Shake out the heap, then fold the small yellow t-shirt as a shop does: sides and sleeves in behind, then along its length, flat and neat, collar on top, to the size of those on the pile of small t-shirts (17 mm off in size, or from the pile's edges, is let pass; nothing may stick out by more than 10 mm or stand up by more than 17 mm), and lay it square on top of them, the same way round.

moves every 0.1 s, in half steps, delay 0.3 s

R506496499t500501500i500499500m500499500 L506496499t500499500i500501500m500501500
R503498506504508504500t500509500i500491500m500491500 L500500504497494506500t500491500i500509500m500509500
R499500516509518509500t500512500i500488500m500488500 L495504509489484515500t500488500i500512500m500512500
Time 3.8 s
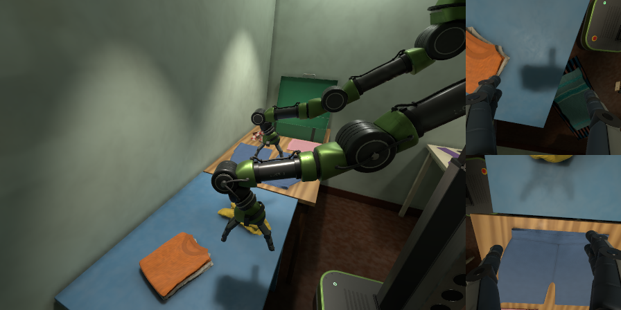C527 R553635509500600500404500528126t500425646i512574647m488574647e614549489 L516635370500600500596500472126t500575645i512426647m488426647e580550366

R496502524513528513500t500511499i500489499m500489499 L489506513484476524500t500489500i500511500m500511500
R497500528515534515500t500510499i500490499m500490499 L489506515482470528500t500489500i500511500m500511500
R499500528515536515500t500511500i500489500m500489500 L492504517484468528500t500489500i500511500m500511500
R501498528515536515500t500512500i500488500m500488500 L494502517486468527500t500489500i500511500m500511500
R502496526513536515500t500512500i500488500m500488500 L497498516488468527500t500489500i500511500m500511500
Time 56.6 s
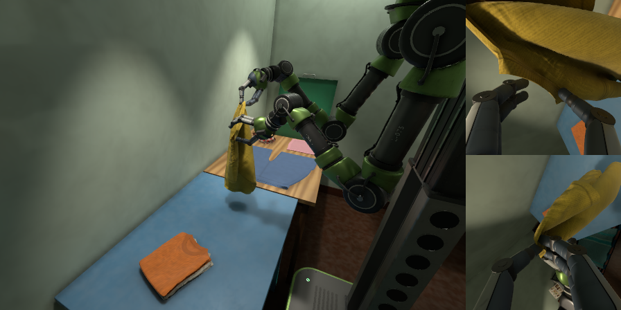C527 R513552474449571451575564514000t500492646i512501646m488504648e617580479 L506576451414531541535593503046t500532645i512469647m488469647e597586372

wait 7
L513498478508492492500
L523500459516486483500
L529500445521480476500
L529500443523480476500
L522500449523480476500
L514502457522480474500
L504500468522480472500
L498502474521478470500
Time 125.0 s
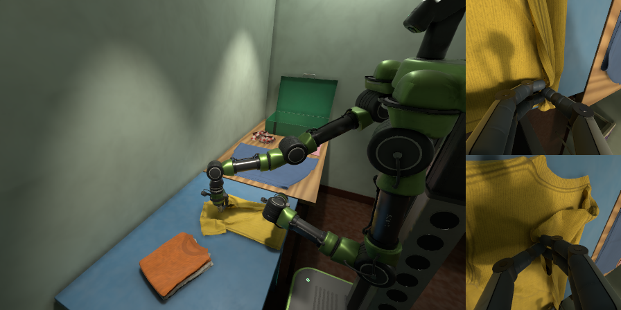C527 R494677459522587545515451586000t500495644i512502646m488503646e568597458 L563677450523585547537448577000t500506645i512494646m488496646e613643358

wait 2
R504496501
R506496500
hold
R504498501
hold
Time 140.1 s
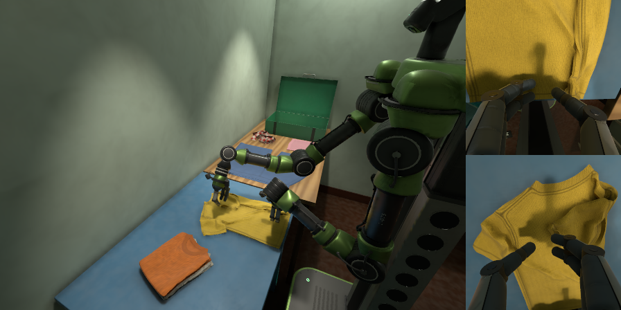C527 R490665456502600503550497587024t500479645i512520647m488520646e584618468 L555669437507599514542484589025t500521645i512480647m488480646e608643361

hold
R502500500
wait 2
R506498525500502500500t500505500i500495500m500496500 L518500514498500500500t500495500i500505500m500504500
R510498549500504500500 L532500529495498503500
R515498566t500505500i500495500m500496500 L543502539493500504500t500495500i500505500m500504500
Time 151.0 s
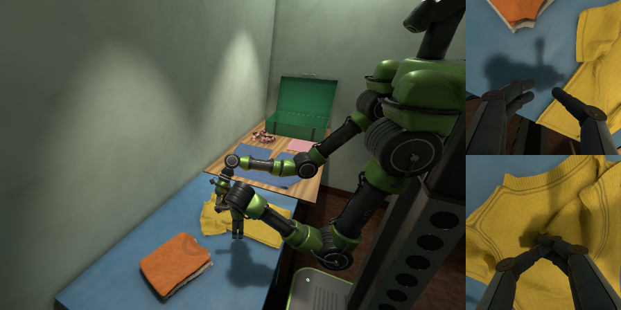C527 R492679460500600500558500582000t500502641i512501645m488501645e589623470 L508659403500600500497500600027t500522646i512479647m488478647e585642370

R502504500 L463498501
hold
hold
L502498501
hold
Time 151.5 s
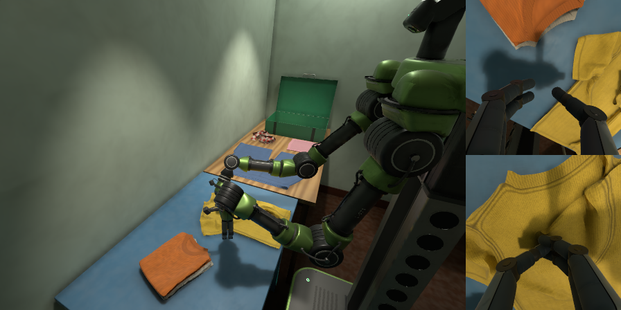C527 R492680460500600500558500582000t500502641i512501645m488501645e589623470 L498659402500600501489499599027t500522646i512479647m488478647e578641371

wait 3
L502498501
hold
hold
R502486500t500514491i500485491m500487492 L483504513498496500500
R502472500t500499499i500499497m500500498 L465508523498492500500
R502462501502500501500t500482504i500515501m500515501 L454510532498490500500
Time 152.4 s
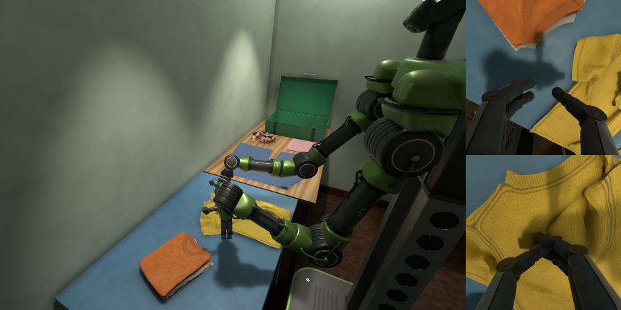C527 R492680460500600500558500582000t500502641i512501645m488501645e589623470 L498659402500600501489499599027t500522646i512479647m488478647e577640371

R502460501t500478505i500520502m500517502 L458510531
R508464500t500478505m500517502 L466510527500494502500
R515466500i500510501 L473510525500496502500
R527468499 L477508524500496502500
R539468498t500498500 L479508524500496500500
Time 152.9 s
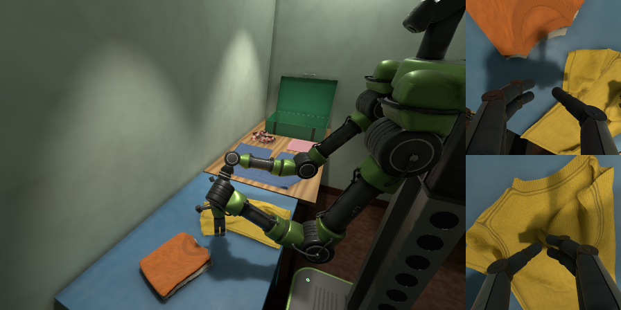C527 R492674460500600501558500582013t500485645i512515646m488515646e589623470 L490662408500600500484500599027t500522646i512479647m488478647e572639373

R552470495 L481508521
R563470495 L481508521
R574472492 L485508520500498502500
R586472491 L486508520500496502500
R597474490 L490508519
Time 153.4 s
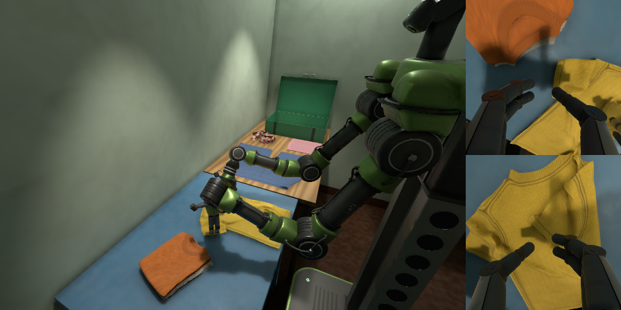C527 R499667459499600501558500582028t500477646i512522647m488522646e594626469 L484664413500600500481500598027t500522646i512479647m488478647e567637375

R605476490 L492506518
R613478490 L496506517500498500500
R613482488 L500504516500496500500
R582488492 L501502510
R542494496
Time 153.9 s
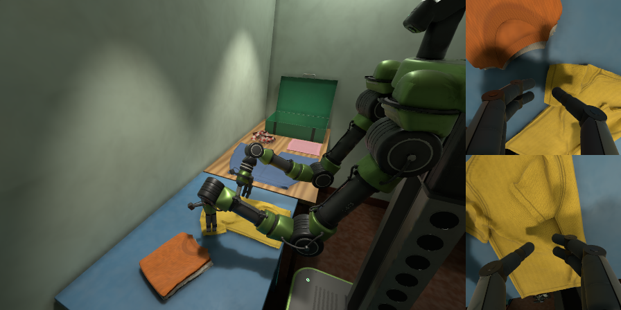C527 R519661457499600501558500582028t500477646i512522647m488522646e609635468 L481666417500600500479500598027t500522646i512479647m488478647e565636377

hold
hold
hold
R511502460500498498500 L502500501
R517506421500496500500 L504500501500502500500
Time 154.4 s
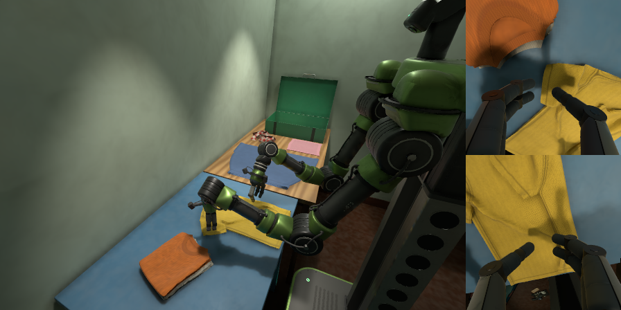C527 R532659455499600501558500582028t500477646i512522647m488522646e621640468 L481667419500600500478500597027t500522646i512479647m488478647e565636378

R523510393500492500500 L504502501
R523512393498492500500 L504504499
R522514400498490499500 L502506500500502500500
R520516408498492499500 L502508501
R520518417498492500500 L502508501
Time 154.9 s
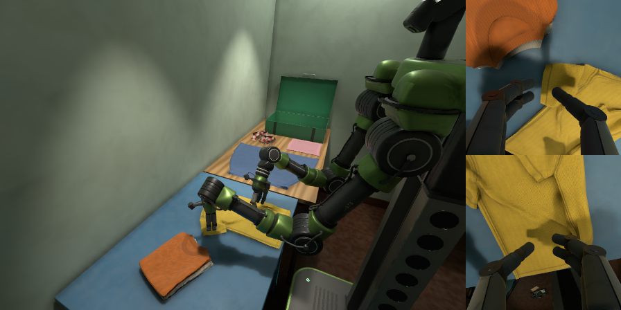C527 R534661442500600501555499583028t500477646i512522647m488522646e622640465 L481667419500600500478500598027t500522646i512479647m488478647e565636378

R518518425498492500500 L502508501
R519520435498490500500 L502510501500502502500
R518520442498490500500 L502510501
R518522450 L502512501500502500500
R517524454500496500500 L502512501
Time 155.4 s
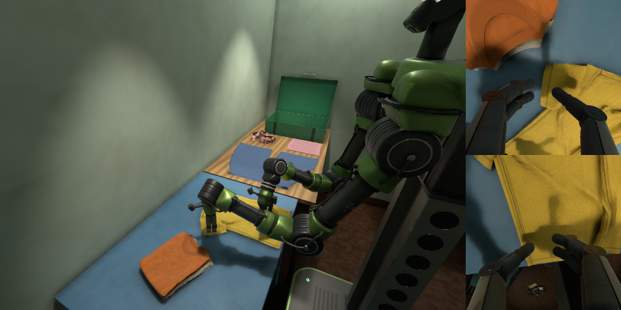C527 R538665423501600500550500587028t500477646i512522647m488522646e624640460 L481669419500600500479500598027t500522646i512479647m488478647e565636378

R517528461500496500500 L502516501
R516530465500496500500 L504518501
R514530474500496500500 L504518501
R510528481500496500500 L502516501
R506526490 L502516501
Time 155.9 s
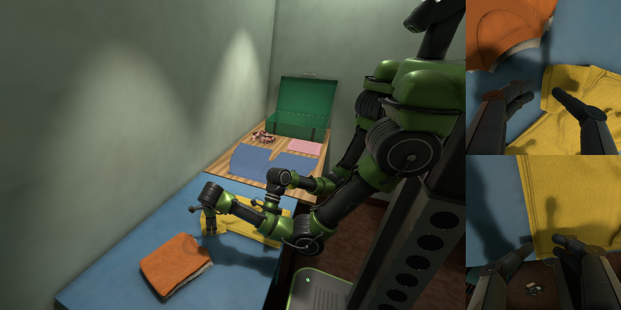C527 R541670412501600500545500589028t500477646i512522647m488522646e625640458 L481673419500600500480500598027t500522646i512479647m488478647e565636378

R505522497 L502514501
R504518499 L502514501
R502516500 L502512501
R502514500 L502512501
R502512501 L502510500
